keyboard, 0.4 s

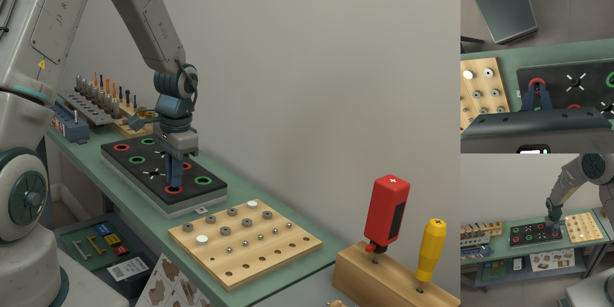R -92 484 905, 0 100 0, -60 0 80, 10. Base. Camera 552, 3 42 91, 100 -6 0

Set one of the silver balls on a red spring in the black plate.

> f11 x4
